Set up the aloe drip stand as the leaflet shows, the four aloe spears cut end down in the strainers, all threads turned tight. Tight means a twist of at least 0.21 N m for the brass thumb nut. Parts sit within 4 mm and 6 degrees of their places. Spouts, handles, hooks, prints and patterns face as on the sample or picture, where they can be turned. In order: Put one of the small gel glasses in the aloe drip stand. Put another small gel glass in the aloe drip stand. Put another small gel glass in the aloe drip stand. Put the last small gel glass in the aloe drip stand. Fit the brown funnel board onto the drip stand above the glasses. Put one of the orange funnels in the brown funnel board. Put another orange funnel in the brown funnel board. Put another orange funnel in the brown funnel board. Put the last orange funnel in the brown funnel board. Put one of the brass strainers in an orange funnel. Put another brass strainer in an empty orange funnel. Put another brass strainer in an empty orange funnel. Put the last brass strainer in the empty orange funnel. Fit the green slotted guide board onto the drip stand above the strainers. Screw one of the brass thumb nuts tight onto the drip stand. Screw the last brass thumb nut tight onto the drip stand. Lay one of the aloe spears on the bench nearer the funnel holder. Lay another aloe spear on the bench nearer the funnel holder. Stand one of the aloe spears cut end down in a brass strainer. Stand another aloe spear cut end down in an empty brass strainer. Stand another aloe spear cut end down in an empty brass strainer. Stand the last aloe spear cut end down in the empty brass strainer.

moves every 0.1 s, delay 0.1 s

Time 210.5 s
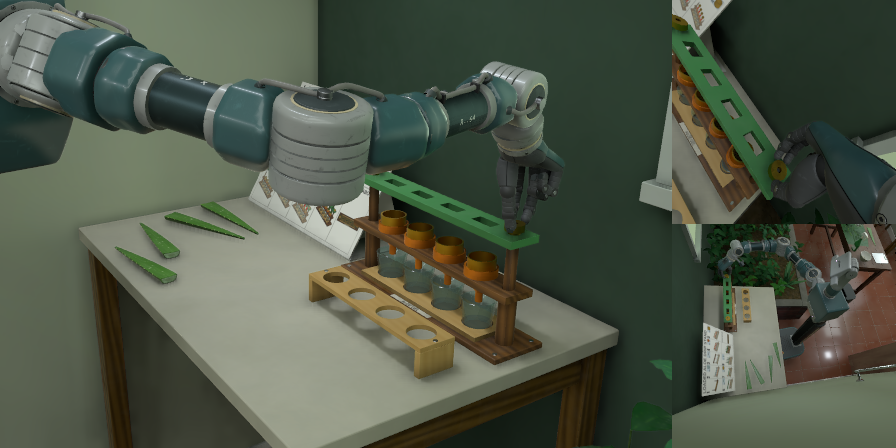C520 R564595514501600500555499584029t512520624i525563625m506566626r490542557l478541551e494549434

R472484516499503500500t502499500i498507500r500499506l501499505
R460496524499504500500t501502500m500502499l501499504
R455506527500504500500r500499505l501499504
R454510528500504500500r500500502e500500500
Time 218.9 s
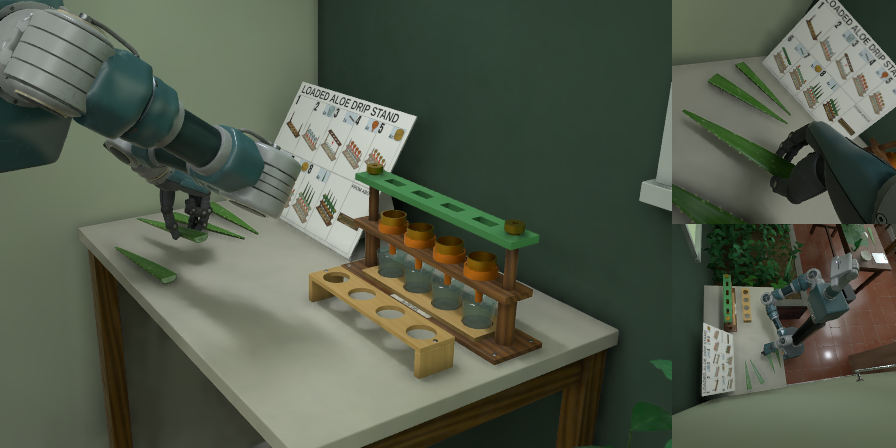C520 R430634597501600500566500575025t515525625i523565626m506566625r490542558l478541552e474585520

R526501478500482500500e533485462
R526501478499481500500e530483461
R527500478499481500500e528480460
R527500478500482501500e525478460
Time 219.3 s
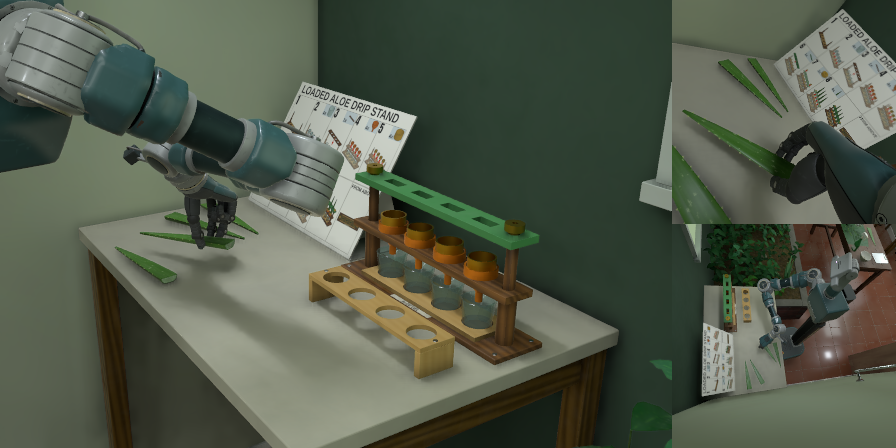C520 R442634587501600500543500590025t515525625i523565626m506566625r490542558l478541552e489578504

R526500479500482501500
R526500479500482500500
R526500478500481500500
R527501478499481500500
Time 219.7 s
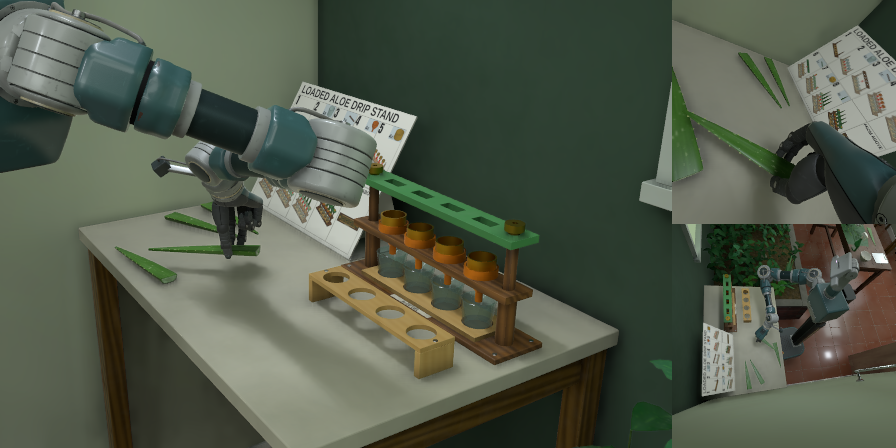C520 R454634577501600500516500599025t515525625i523565626m506566625r490542558l478541552e498568487

R527501478499482500500e511469472
R526501479500482500500e509468477
R525501479500481500500
R521508482500485500500
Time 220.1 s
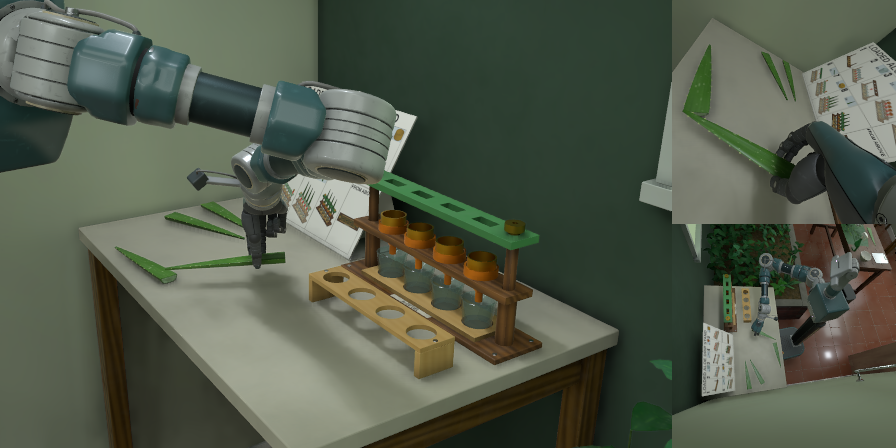C520 R467635567501600500488500599025t515525625i523565626m506566625r490542558l478541552e503556474

R514519489500490500500
R507524494500494500500
R501519498
R498511499
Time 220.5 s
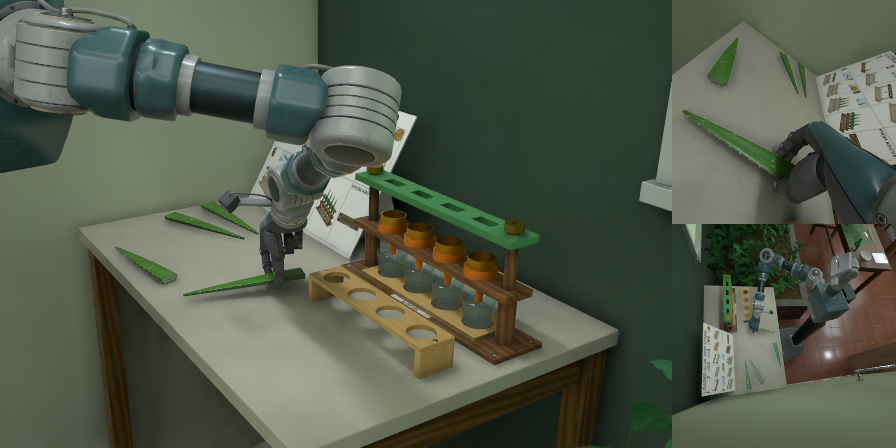C520 R474642562501600501471500596025t515525625i523565626m506566625r490542558l478541552e504551472

hold
R498501500
R498500500
hold
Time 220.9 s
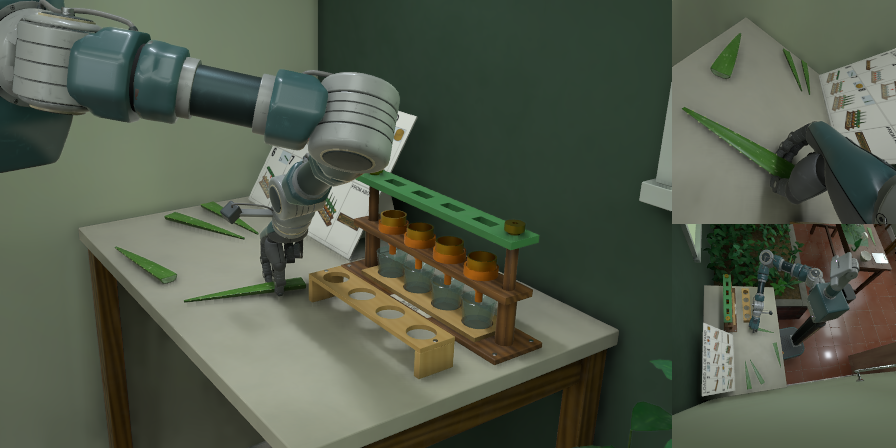C520 R474645562501600501471500596025t515525625i523565626m506566625r490542558l478541552e504553472

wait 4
R498499501t500504499i500498499m500498499
Rt501500500i500499500m500499500
R498499500t500499500i500501500m500501500
R498498500t500499500i500502500m500502500
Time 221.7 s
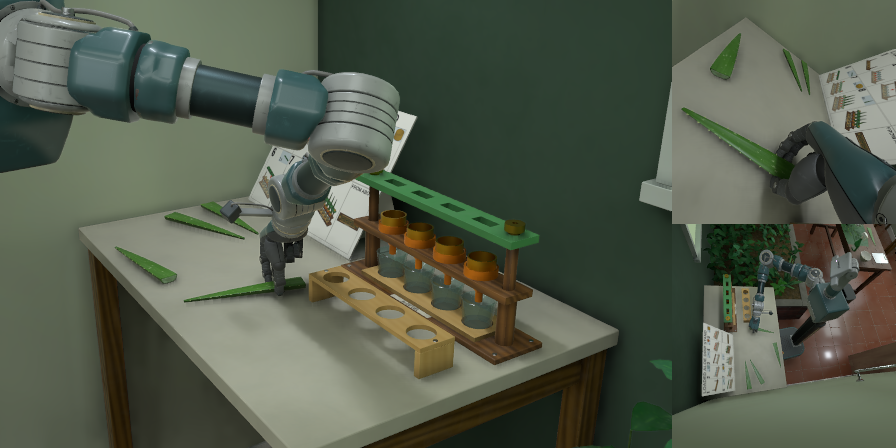C520 R474644562501600500471500596026t515524625i524565626m506566625r490542558l478541552e504553473

R498496500t500498500i500503500m500503500
R499493500t500497500i500503500m500503500
R499488500t500493500i500509500m500508500r500500502l500500502
R499485500t500495500m500506500r500500504
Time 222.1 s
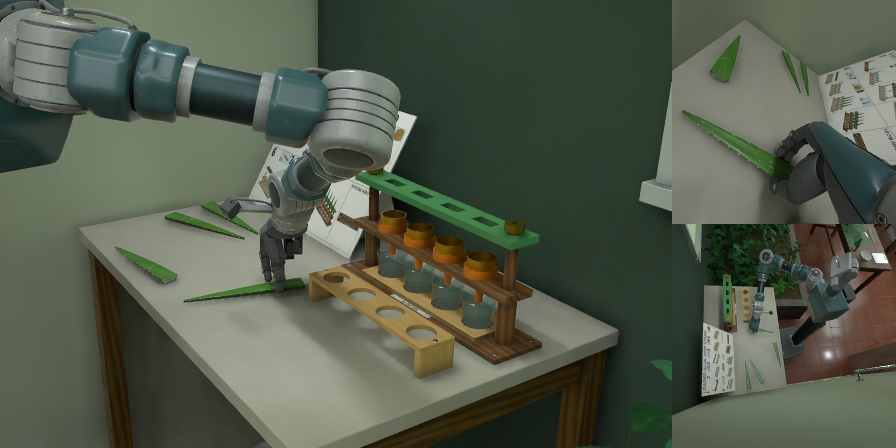C520 R474642562501600500471500596032t515522625i524569626m506570625r490542558l478541553e504552472

R498487500t500497500l501498505
R498491500r500500503e501492501
R498495500t500501500r500500502l501499504
R498498500r500500502l500500502
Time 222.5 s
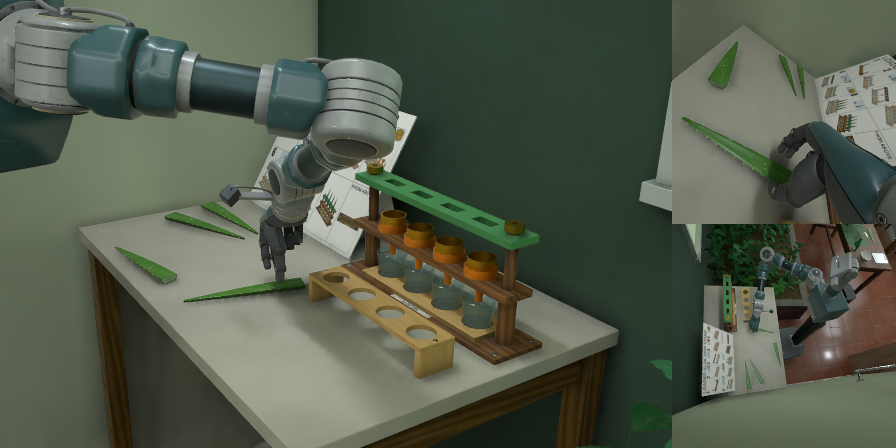C520 R474637562501600501471500596043t515517625i524576626m506575625r490541563l479539557e504548471

Rr500500502
Rl500500501
Ri500499500r500499501
hold
Rr500499501e500498502
R498500500e499497503
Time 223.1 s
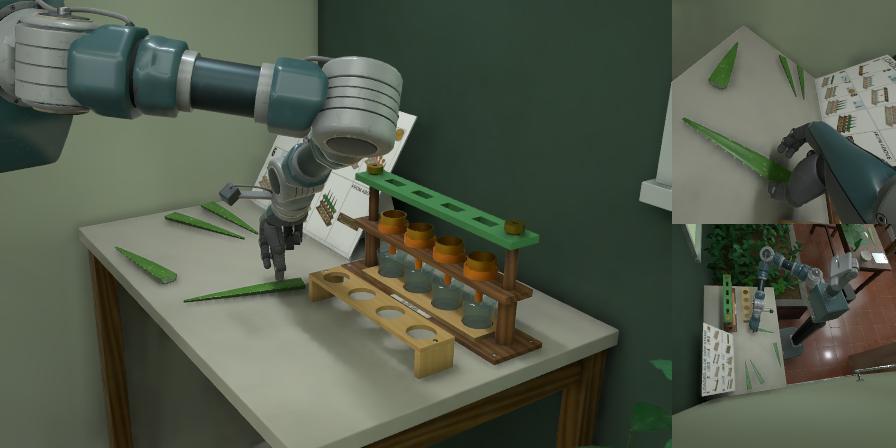C520 R474637562501600500471500596041t515519625i524575626m506575625r490541565l478539560e504548471

Re499495503
R498501500e499495504
Re499495504
R499500500e498494503
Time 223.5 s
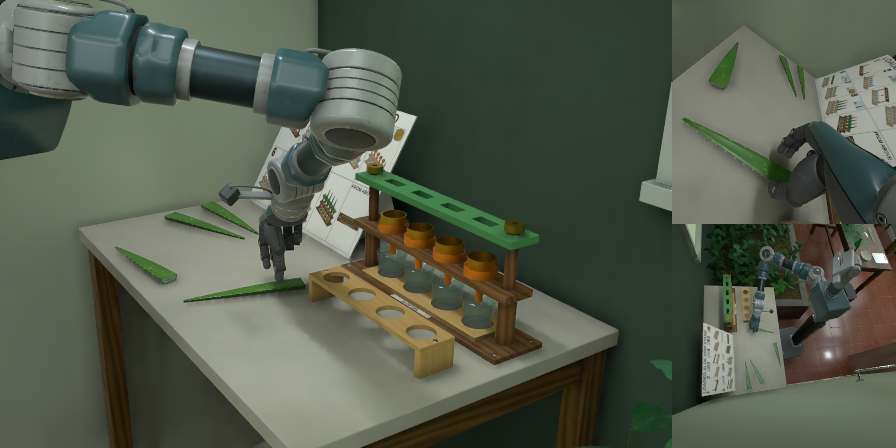C520 R474637562501600500471500596041t515519625i524575626m506575625r490540566l478539560e504546473

Re497493504
Re497492506
Re497492506
Re497492505
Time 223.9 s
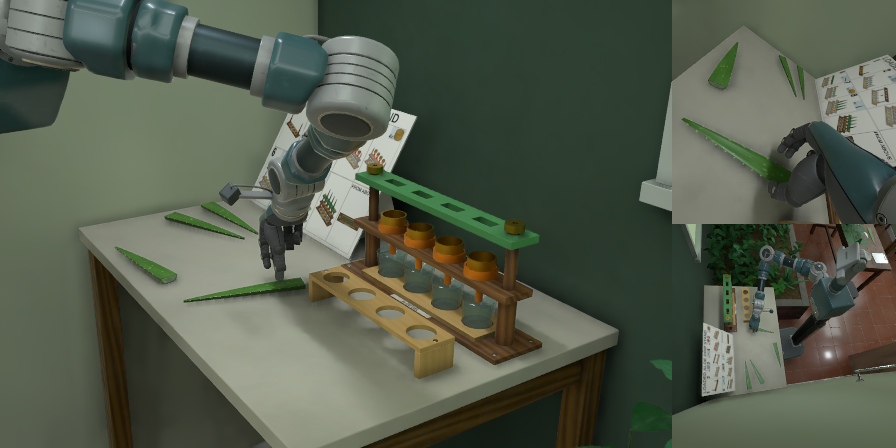C520 R474637562501600500471500596041t515519625i524575626m506575625r490540566l478539560e503543474

Re497492505
Re497492505
Re497492505
Re497492505
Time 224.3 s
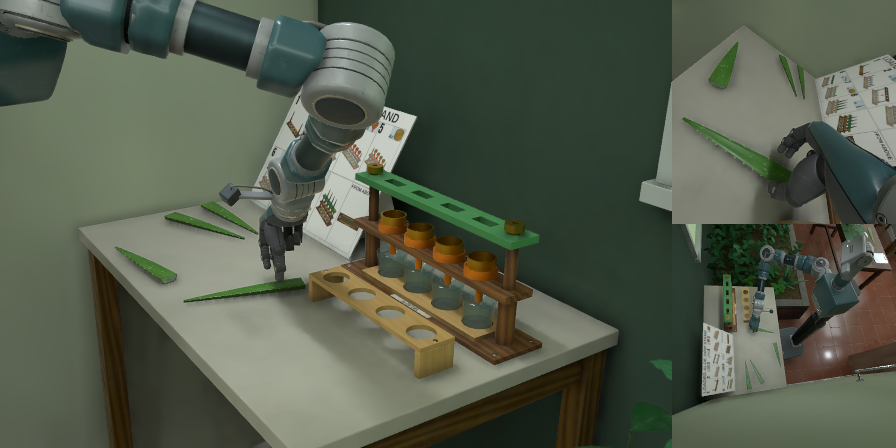C520 R474637562501600501471500596041t515519625i524575626m506575625r490540566l478539560e502540476

Re496492505
Re496491506
Re497492506
R498499499e498494504
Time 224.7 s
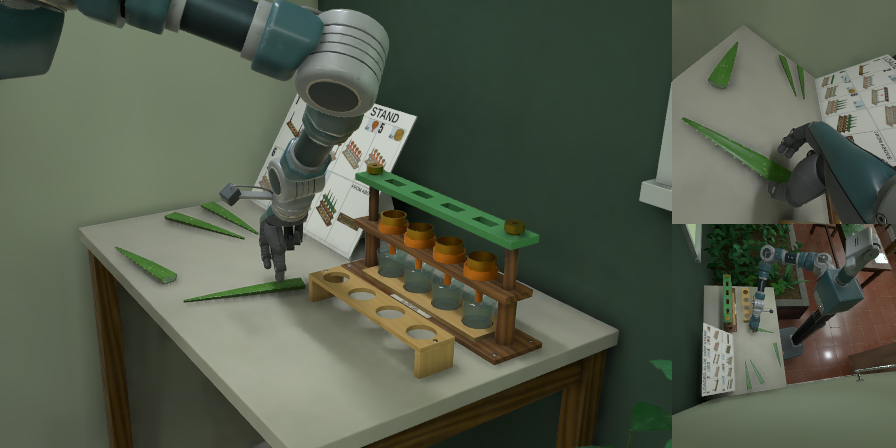C520 R474637562501600501471500596041t515519625i524575626m506575625r490540566l478539560e500536479

Re498496502
hold
hold
hold
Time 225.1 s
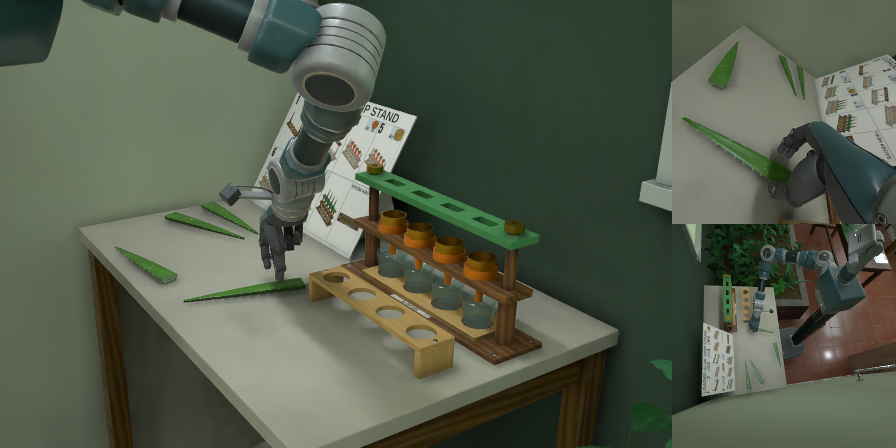C520 R474637562501600501471500596041t515519625i524575626m506575625r490540566l478539560e499535479

hold
R498499500
R497499500 B501500499
R494499500500499500500 B503500497
R492500501 B505500494
R490500502500498500500 B506500492
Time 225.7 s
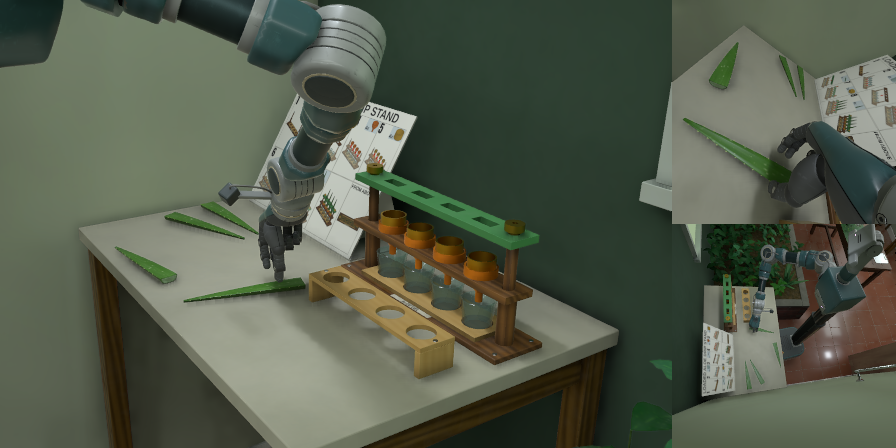C520 R473637562501600501471500596041t515519625i524575626m506575625r490540566l478539560e499535479

R488500501500498500500 B508500490
R485499501500498500500 B510499488
R483499501500497500500 B512499486
R482499502500497500500 B513499485
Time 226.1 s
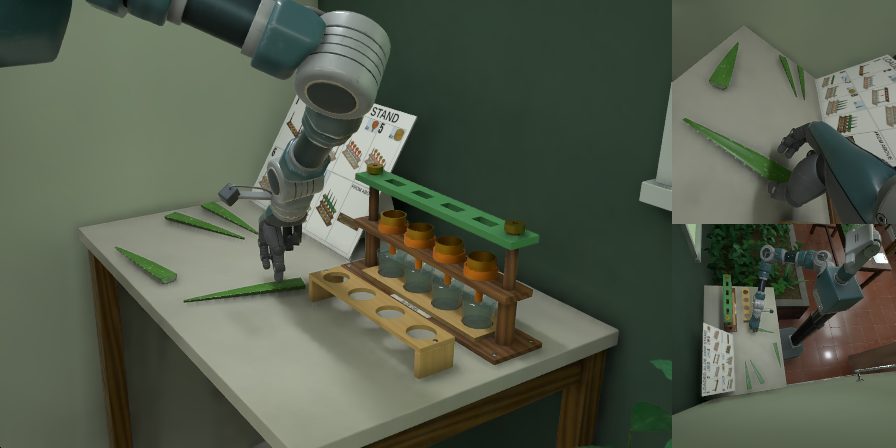C520 R473637562501600501471500596041t515519625i524575626m506575625r490540566l478539560e500537478

R481499502500497500500 B513500484
R478499502500496500500 B514499482
R477500502500496499500 B515499481
R478500502500496500500 B516499481
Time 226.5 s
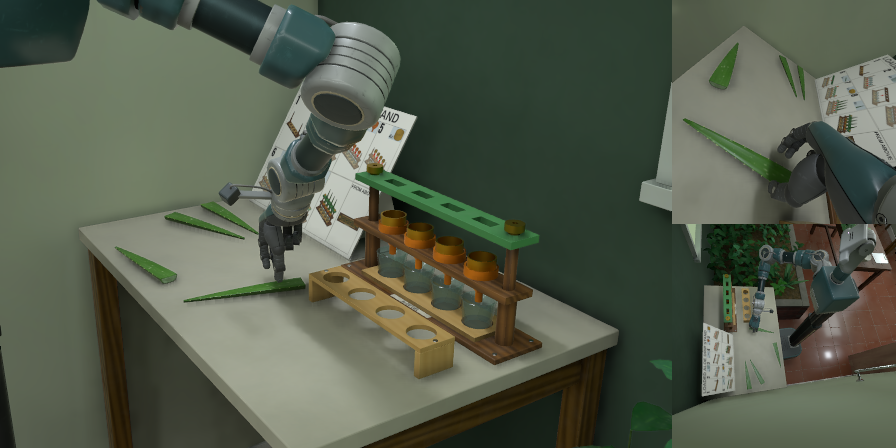C520 R473637562501600500471500596041t515519625i524575626m506575625r490540566l478539560e503540476

R478500501500496500500 B516500481
R478499502500496500500 B516499481
R477499502500496500500 B516499480
R477500502500496500500 B516499481
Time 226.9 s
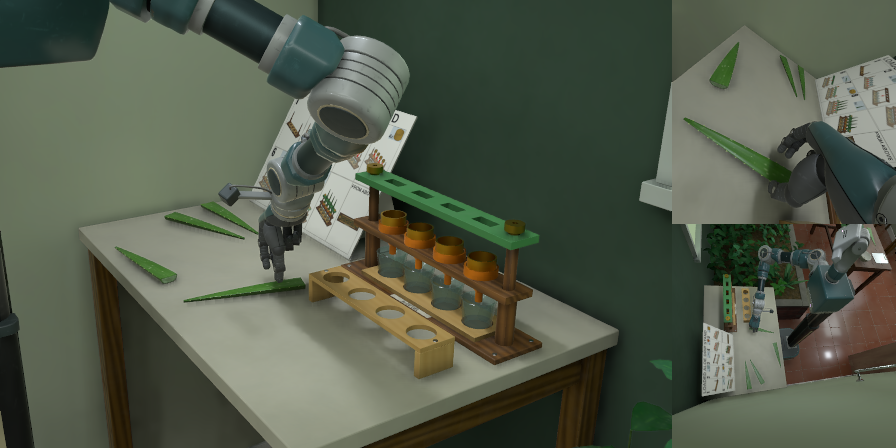C520 R474637562501600500471500596041t515519625i524575626m506575625r490540566l478539560e505544474

R479500502500497500500 B515499482
R480500502500497500500 B514499483
R481500501500497500500 B513500484
R483499502500497500500 B511500486
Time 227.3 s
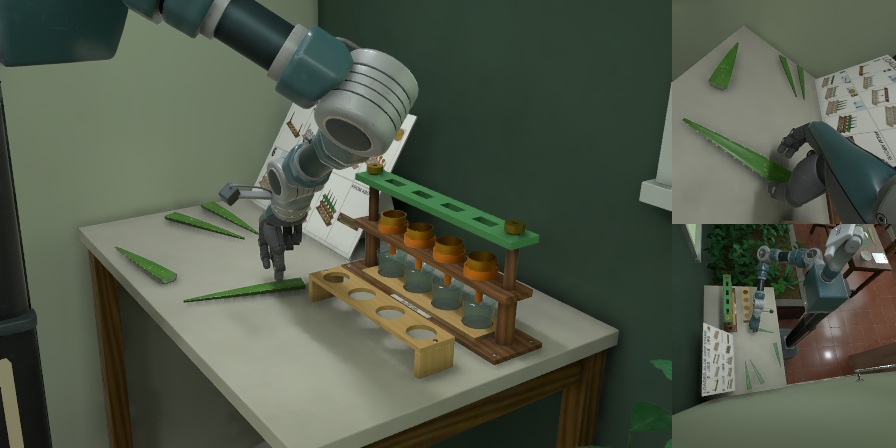C520 R474637562501600500471500596041t515519625i524575626m506575625r490540566l478539560e507547473

R485499502500497500500 B510500487
R487500502 B509499489
R490500501500498500500 B507499491
R492500501 B505500494
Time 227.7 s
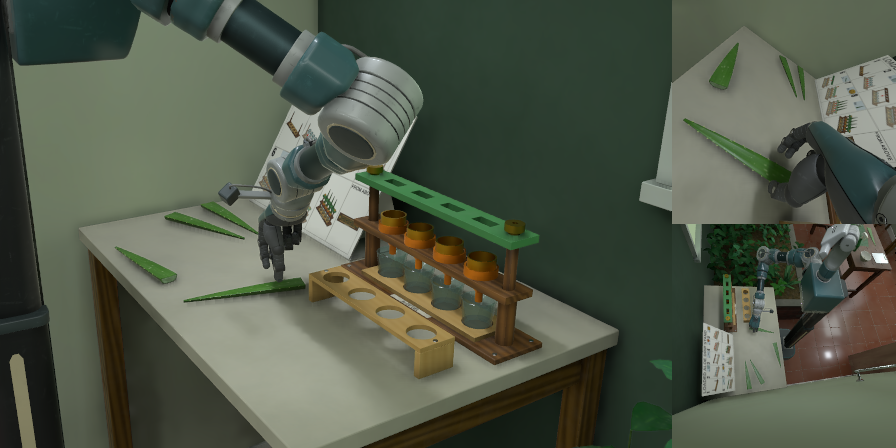C520 R474637562501600501471500596041t515519625i524575626m506575625r490540566l478539560e508550472

R494500500 B504500496
R495499501
hold
R499500500
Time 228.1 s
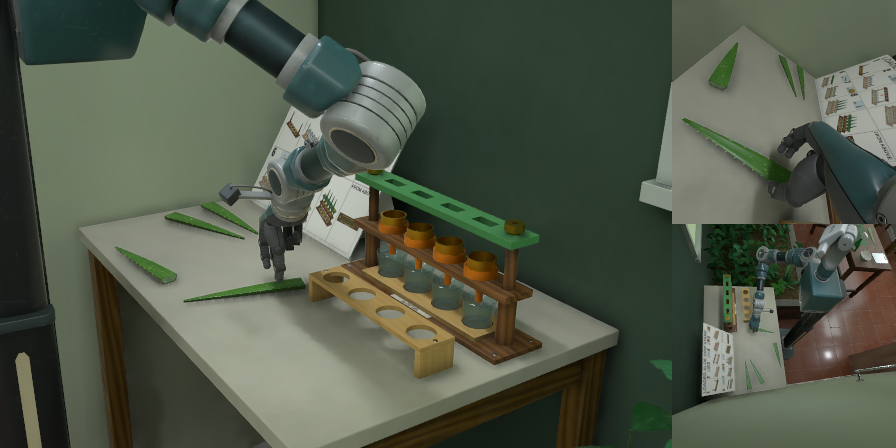C520 R474637562501600501471500596041t515519625i524575626m506575625r490540566l478539560e509550472

hold
hold
R499494501
R497488501500501500500
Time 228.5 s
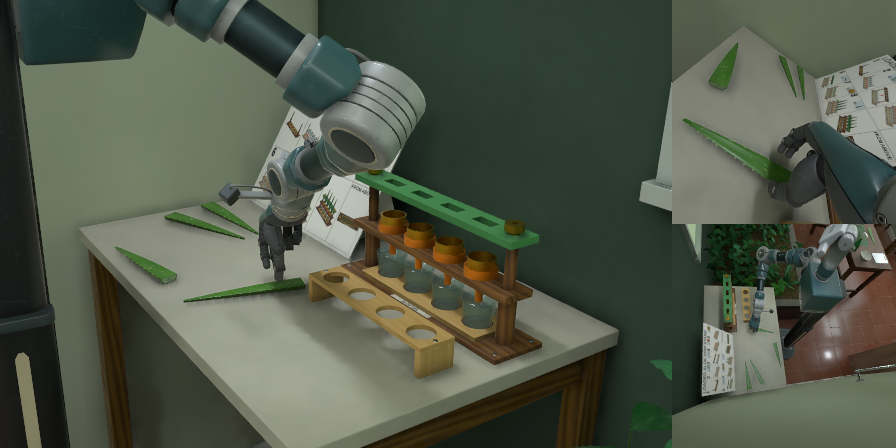C520 R474637562501600501471500596041t515519625i524575626m506575625r490540566l478539560e509550472

R491481502500504500500
R484478504500508500500
R476484507500512500500
R470493509500516500500
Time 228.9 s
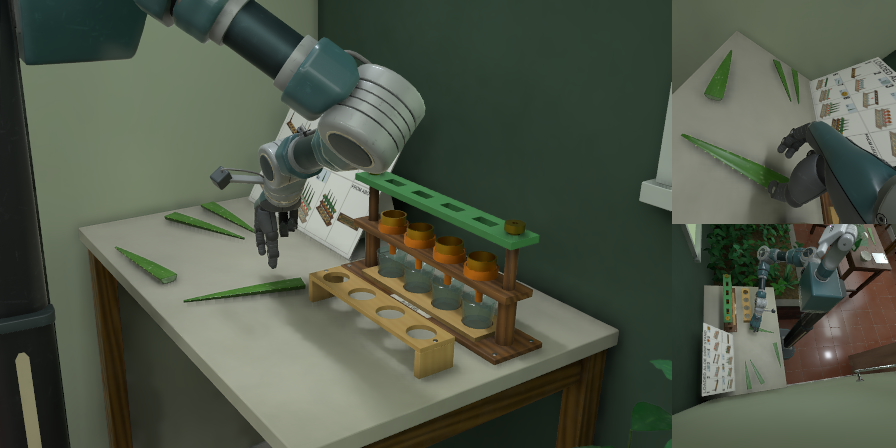C520 R470630563501600501477499597041t515519625i524575626m506575625r490540566l478539560e508552469

R467499510500518500500
R467501510500519499500
R466502510500519499500e465533509
R466502509500519500500
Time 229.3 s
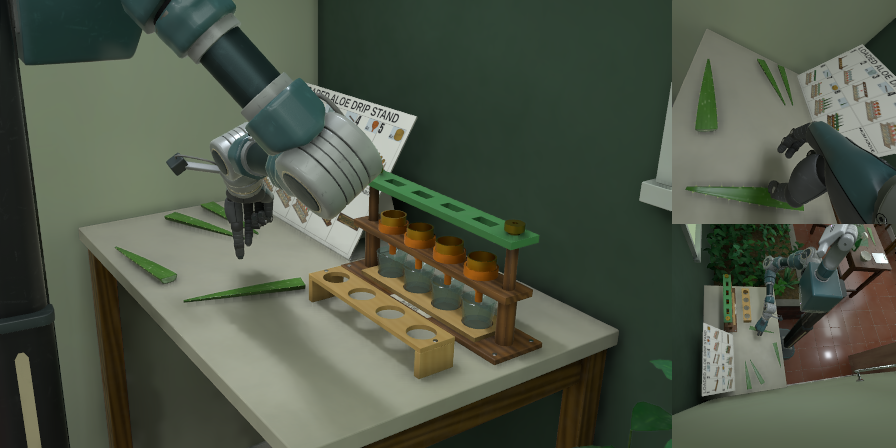C520 R457628567500600500503500600041t515519625i524575626m506575625r490540566l478539560e495567469

R467501509500519500500
R466502509500518499500
R466502510500518499500
R466502510500518500500
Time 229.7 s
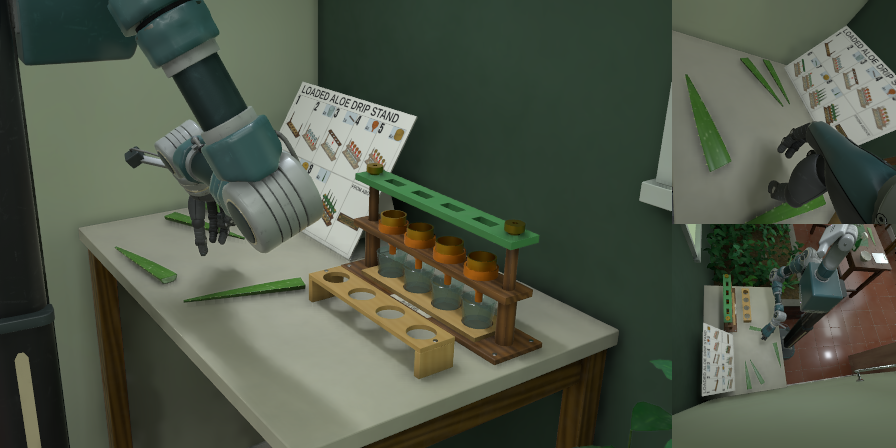C520 R443629571500600500531500595041t515519625i524575626m506575625r490540566l478539560e477579475

R466502510500518500500e457516519
R466502510500519499500e457513520
R466502510500518499500
R468503509500517500500
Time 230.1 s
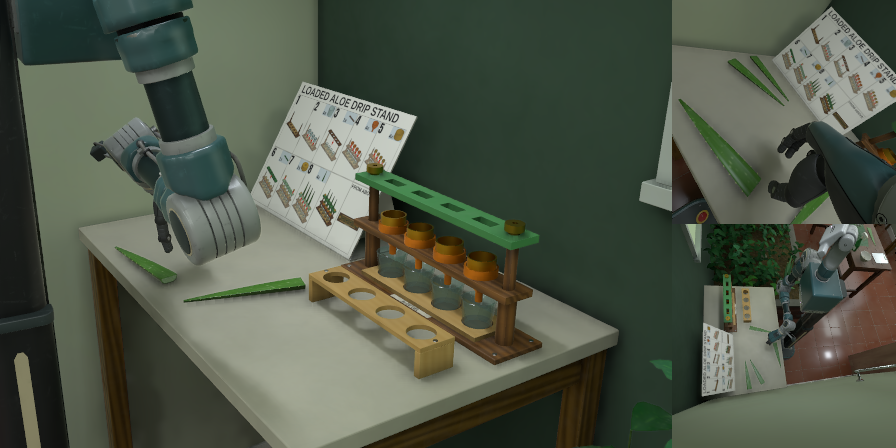C520 R429630575500600500557500582041t515519625i524575626m506575625r490540566l478539560e458587483

R473509507500515500500
R480516505500511500500
R489517503500506500500
R496514502
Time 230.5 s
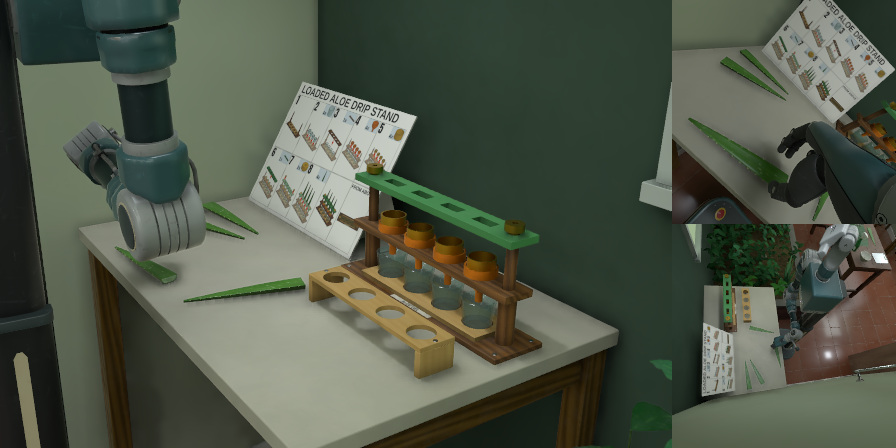C520 R418633578500600500573500569041t515519625i524575626m506575625r490540566l478539560e442589489

R499508500
R500503500500500500500
hold
hold
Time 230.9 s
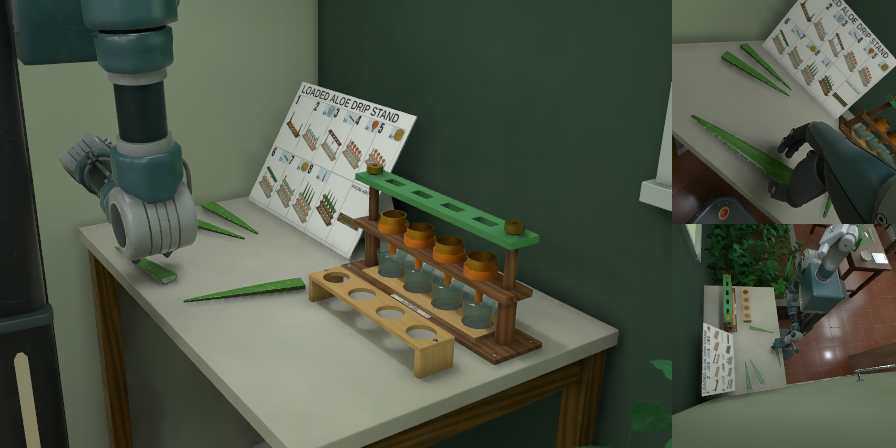C520 R416638579500600500575500566041t515519625i524575626m506575625r490540566l478539560e440589489

hold
hold
hold
R501500500
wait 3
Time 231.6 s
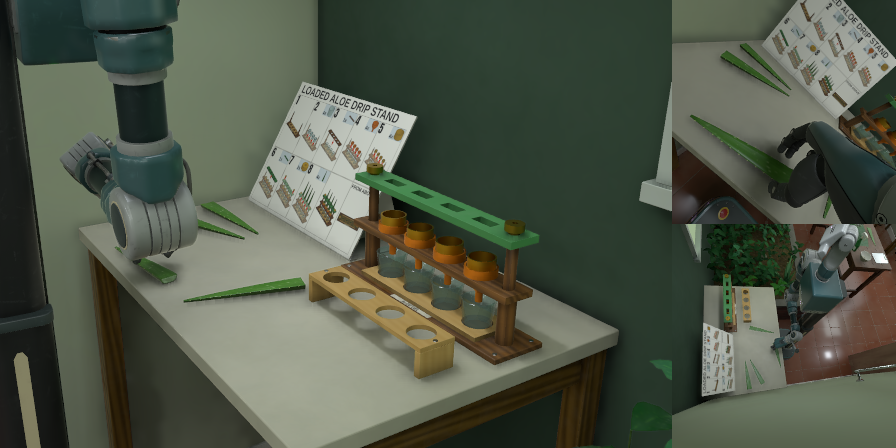C520 R417637579500600500575500566041t515519625i524575626m506575625r490540566l478539560e440589489

R501504502
R502508503
R502512503500501500500e502499504
R502515502e502499504
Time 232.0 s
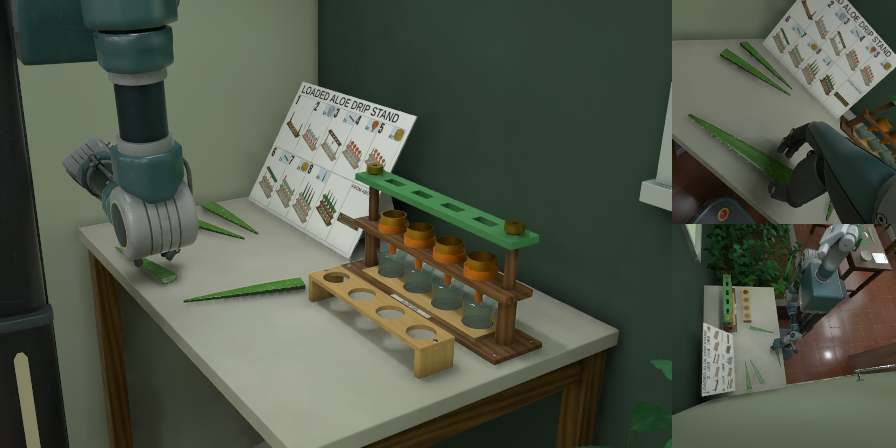C520 R417640579500600500575500566041t515519625i524575626m506575625r490540566l478539560e440589489

R501513501
R500510500
hold
hold
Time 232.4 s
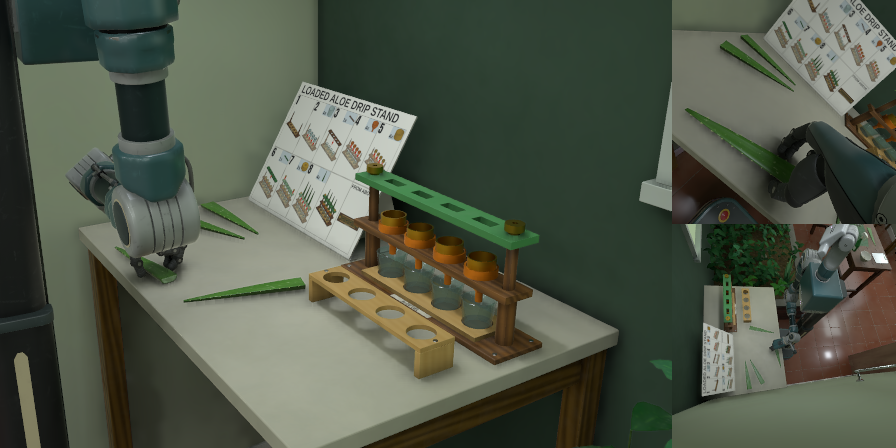C520 R418645580500600500576500565041t515518625i524575626m506575625r490540566l478539560e441588490

hold
Rt500506500i500494500m500495500
hold
Rt500506500i500493500m500495500
Rt500506500i500493500m500495500
Rt500506500i500493500m500495500
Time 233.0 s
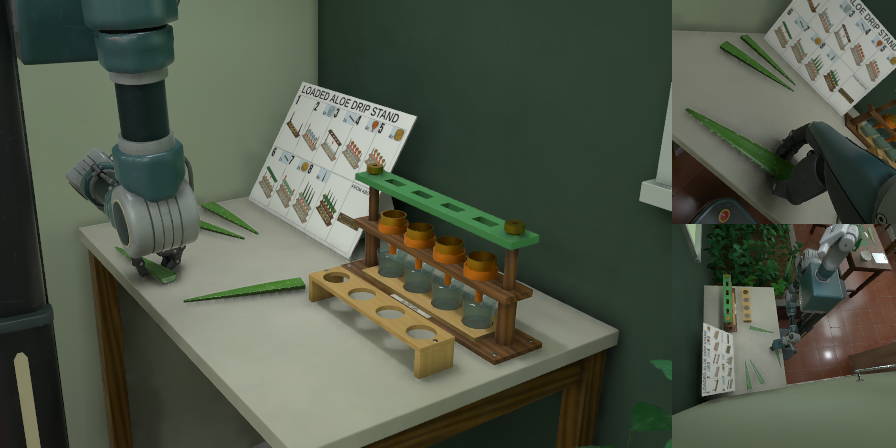C520 R418645580500600500576500565032t515523625i524569626m506570625r490540566l478539560e441588490

Rt500507500i500493500m500495500
R500502500t500504499i500497499m500499499
Rt501508497i499496498m500498498r500500499l501500499
Rt501510497i499495498m500497498r500500497l501500497
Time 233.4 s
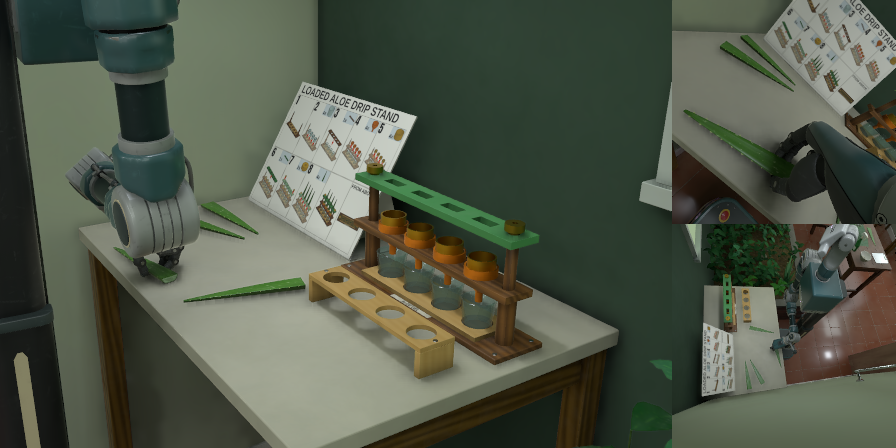C520 R418644580500600500576500565026t515525626i524565626m506566626r490540566l478539560e441588490

hold
Rr500500497l501500497
Rr500500497l501500497
hold
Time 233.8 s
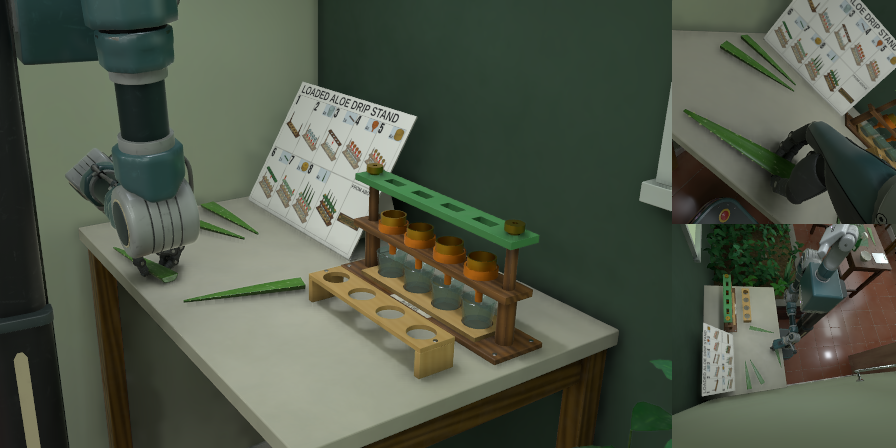C520 R418645580500600500576500565024t515526624i524565626m506566625r490540563l479539557e441588490

Rr500500497l500501498
hold
R500498500
R500493500r500501499l500501499
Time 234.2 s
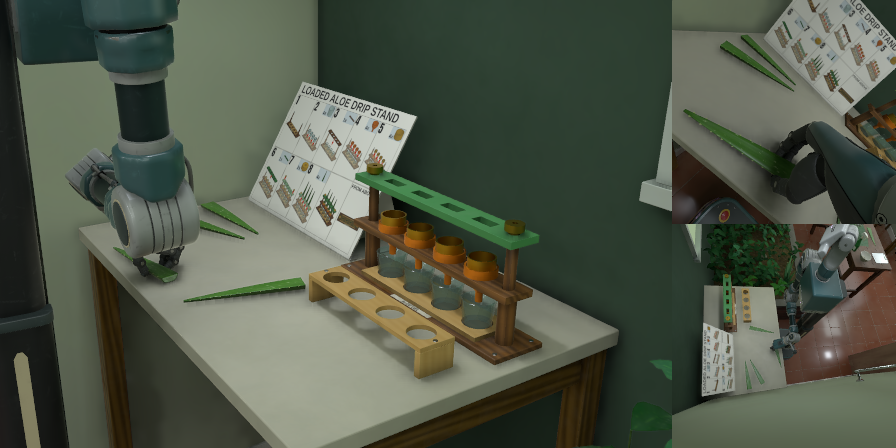C520 R418645580500600500576500565024t515526624i524565626m506566625r490540559l479540554e441588490

R502485500500499500500
R505477500500496500500
R511477500499492500500r500501499l500501499
R518483501500487500500e530498495
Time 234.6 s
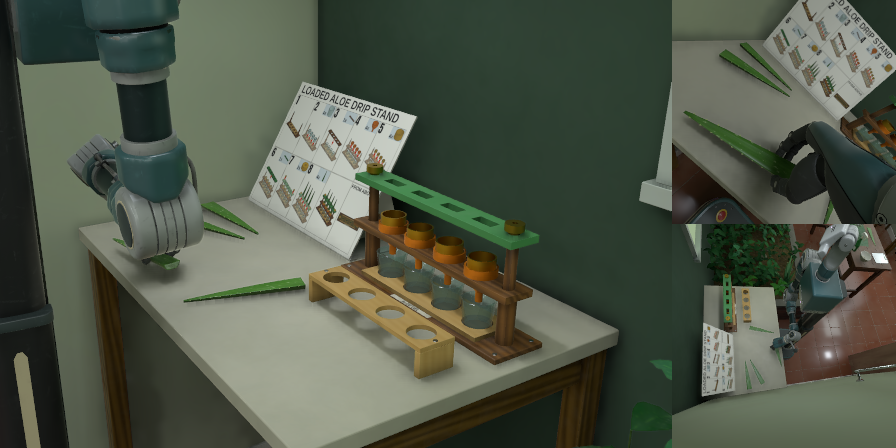C520 R419639579500600500574500567024t515526624i524565626m506566625r490541559l479541553e442588489

R523491500500484500500e538496493
R524496499500482500500
R524500499500482501500
R524501500500482501500
